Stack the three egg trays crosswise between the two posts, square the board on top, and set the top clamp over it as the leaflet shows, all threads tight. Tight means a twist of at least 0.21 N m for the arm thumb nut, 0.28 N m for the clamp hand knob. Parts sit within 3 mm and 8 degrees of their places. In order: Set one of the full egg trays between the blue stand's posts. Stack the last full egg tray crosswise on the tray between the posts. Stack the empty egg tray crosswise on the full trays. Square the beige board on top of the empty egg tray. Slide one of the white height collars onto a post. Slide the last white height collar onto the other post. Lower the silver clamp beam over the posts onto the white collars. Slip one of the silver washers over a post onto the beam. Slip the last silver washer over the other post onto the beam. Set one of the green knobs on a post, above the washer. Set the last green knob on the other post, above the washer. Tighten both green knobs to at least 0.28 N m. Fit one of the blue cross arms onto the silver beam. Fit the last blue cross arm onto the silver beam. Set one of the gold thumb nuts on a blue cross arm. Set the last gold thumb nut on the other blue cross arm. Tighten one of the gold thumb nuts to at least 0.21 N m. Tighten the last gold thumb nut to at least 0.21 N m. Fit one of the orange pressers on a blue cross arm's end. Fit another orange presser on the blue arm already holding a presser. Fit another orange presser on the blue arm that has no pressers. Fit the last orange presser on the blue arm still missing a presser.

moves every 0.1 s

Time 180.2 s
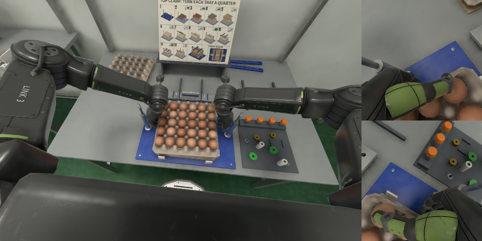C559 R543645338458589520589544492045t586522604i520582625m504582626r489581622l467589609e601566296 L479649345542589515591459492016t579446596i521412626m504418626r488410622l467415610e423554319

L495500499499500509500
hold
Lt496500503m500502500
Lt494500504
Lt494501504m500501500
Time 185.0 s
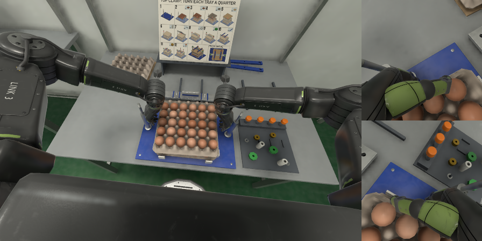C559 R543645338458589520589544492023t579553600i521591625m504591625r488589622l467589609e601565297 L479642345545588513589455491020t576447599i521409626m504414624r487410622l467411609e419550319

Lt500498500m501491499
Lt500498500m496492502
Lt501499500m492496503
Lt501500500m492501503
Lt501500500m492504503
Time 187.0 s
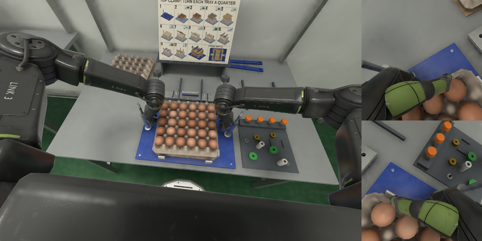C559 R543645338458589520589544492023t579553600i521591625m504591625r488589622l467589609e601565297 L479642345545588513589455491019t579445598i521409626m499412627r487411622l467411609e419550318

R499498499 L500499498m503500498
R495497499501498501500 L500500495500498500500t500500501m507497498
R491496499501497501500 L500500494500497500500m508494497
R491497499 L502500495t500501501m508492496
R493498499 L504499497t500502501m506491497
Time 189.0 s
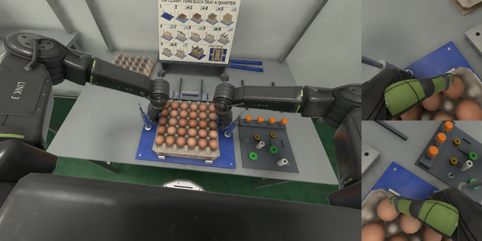C559 R541644339457588520589545492022t579553600i521591625m505589625r489590620l467589609e600565297 L482643346544589513590456491027t582446598i518404624m501406625r486407620l467411609e423551320

Rm501500500r499500501 Li503500500m495506503r497505500
Rm500502501 Li503505501m499510502r500508502
Rm499503502 L505499497i502507502m504513500r503508504l500499500
Rm497503502 Lm508514499r506507504l499500500
R502499499m498500500 Lm508511498r508508503l499500500
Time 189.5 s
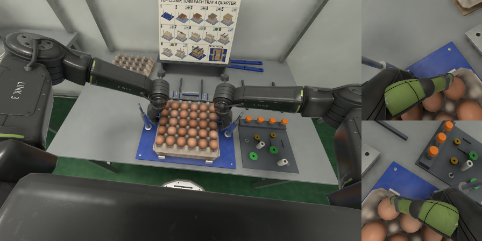C559 R542644339457588520589545492024t579553600i521591625m503593626r488591621l467589609e601565297 L482643345544589513590457491022t582446598i521409625m504409627r488410623l467411609e423551320

R503500499m500498499 Lm507509498r507508501l500500499
Rr499498501 Lm505506497r503507499
Rm501497499 Lm500504497r498503498
Ri501499501m501497499r499497501 Lm496502497r493499498
Rm501496499 Lm493501498r492498497l499495499
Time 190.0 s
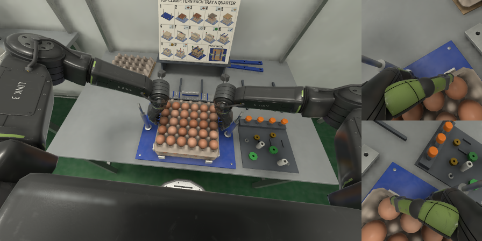C559 R542644339457588520589545492023t579553600i521591626m504591625r487590622l467589609e601565297 L482643345545588513589456491022t582447598i521409625m506410623r489409621l467413610e423551320

R502498499r501498500 L502496499m493502500r492499497l499494498
R506495498i499500500m501497501 L497494499m492502503r493501498l499494498
R506487498m500499501r502500499 L496486499i500502501m494505504r497503501l500499499
R504476498m499502501r500502499 L498476499i500501501m499505504r503502502l501502501
R502465499500500501500m499503500 L499465499m505502502r506501502
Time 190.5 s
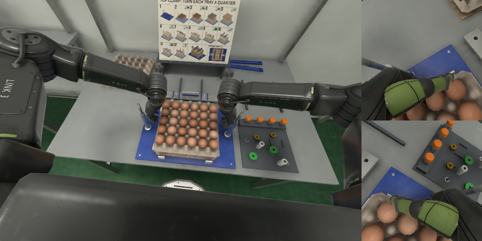C559 R544636339457588520589545492022t579553600i521591626m504589625r488589621l467589609e603562296 L481636345546588513589455491021t582446598i521410626m498411628r483410621l467409608e420548319

R502457498r499501500 L500457498500501499500m508500499r505500501l500502501
R503453497500500502500 L500452498500501498500i500500499m508498497
R503452496 L499452498499501498500m503497498e489473492
R503452497501500502500 L499453498499501498500m499498499e489473491
R503457497 L499457498500501498500i500499500
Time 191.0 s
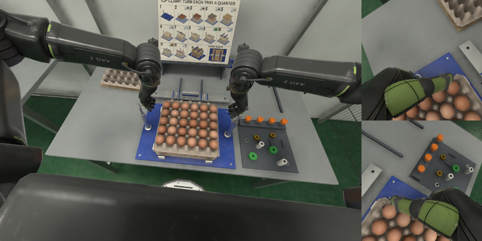C559 R545612338454586521587548493023t579553600i521591626m504591625r487590621l467589609e609551293 L481611345549586512587452490022t582446598i521410625m505410625r487410621l467411609e413534315

R502466497500501501500 L500465498
R501475498 L500475499500500499500
R500485499500500501500 L500486499
hold
hold
hold
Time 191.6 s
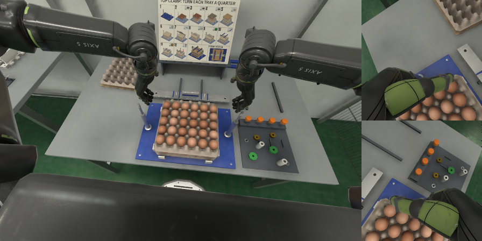C559 R546603337453586522587549492023t579553600i521591626m504591625r487590621l467589609e610546292 L481602345550586512587451490022t582446598i521409625m504409625r487410621l467411609e411529312

L500499499
hold
R499499499
L501499499
hold
L500499499
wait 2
B504504501
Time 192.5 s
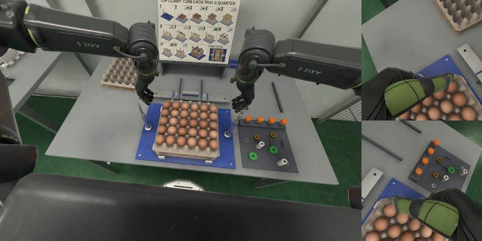C559 R545603337453586522587549492023t579553600i521591626m504591625r487590621l467589609e610546292 L481602345550586512587451489022t582446598i521409625m504409625r487410621l467411609e411529312

B509510502
B516517503
B522524505
B528531507
B533536508
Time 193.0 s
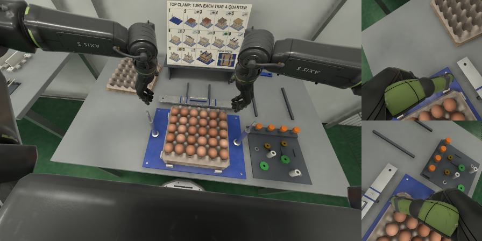C559 R545603338453586522586550492023t579553600i521591626m504591625r487590621l467589609e611546290 L481602345550586512587451489022t582447598i521409625m504409625r487410621l467411609e412529311

B537541509
B540545510
B543548510
B545550510
B546551511
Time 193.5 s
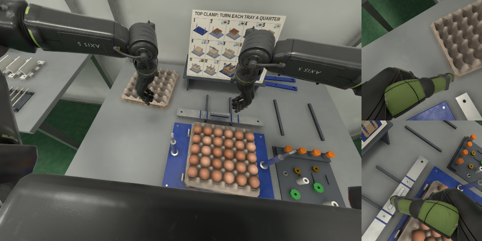C559 R545603337453586522587550492023t579553600i521591626m504591625r487590621l467589609e612546289 L481602345550586512587451490022t582446598i521409625m504409625r487410621l467411609e414529310

B546551511
B545550511
B544549511
B541546510
B538543509
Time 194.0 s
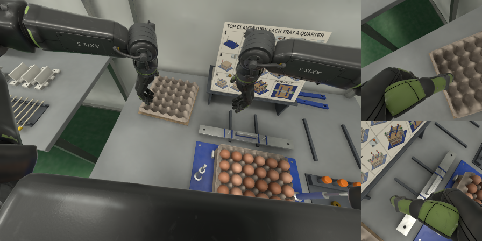C559 R546603337453586521587549492023t579553600i521591626m504591625r487590621l467589609e613546288 L481602344550586512586451490022t582446598i521409625m504409625r487410621l467411609e414529310

B535539508
B531534507
B526528506
B519521505
B513514503
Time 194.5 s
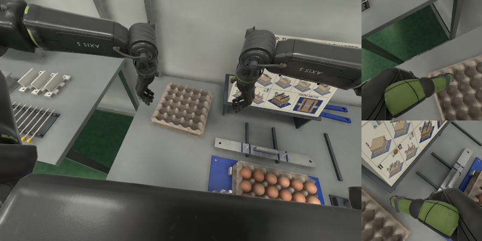C559 R546603336453586521587549492023t579553600i521591626m504591625r487590621l467589609e612546289 L482602344550586512586451490022t582447598i521409625m504409625r487410621l467411609e413529310

B507507501
hold
hold
hold
hold
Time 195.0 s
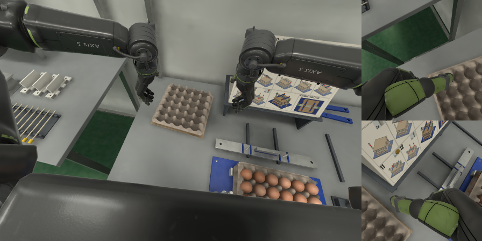C559 R545603337453586522586550492023t579553600i521591626m504591625r487590621l467589609e610546292 L481602345550586512587451489022t582446598i521409625m504409625r487410621l467411609e411529313

hold
hold
hold
hold
hold
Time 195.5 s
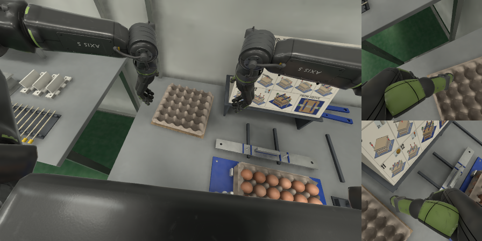C559 R545603337453586522587549492023t579553600i521591626m504591625r487590621l467589609e610546292 L481602345550586512587451489022t582446598i521409625m504409625r487410621l467411609e411529312

hold
R499504503500501499500 L499504505500501500500
R497510509500502498500 L497509513500502499500
R495517516499503498500 L496516522500502499500
R495524523499504497500 L494522531500503498500
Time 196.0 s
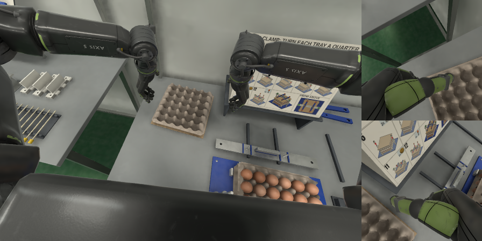C559 R544609343456587522587547488023t579553600i521591626m504591625r487590621l467589609e606548295 L480607352551585510586450487022t582447598i521409625m504409625r487410621l467411609e412532314

R494531529499505495500 L493529540500505498500
R492536533498506494500 L492533547500506497500
R491538533498506494500 L492534548500506497500
R492539533499507494500 L491535548500505497500
R492540533499507494500 L492537547501505497500
